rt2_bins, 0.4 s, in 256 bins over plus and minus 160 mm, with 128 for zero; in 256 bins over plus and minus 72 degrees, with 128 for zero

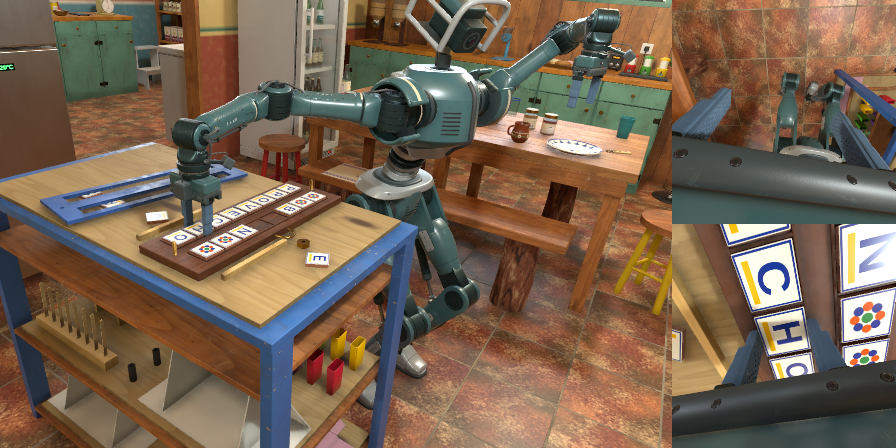R -15 -769 51, 0 1 -100, 97 26 1, 49. L 349 228 310, 0 0 -100, 0 -100 0, 110. Base. Camera 911 -1235 557, -65 63 -43, 67 74 7

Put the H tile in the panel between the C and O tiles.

0 128 128 127 128 128 128 116 128 128 128 128 128 128 0 128 128 128
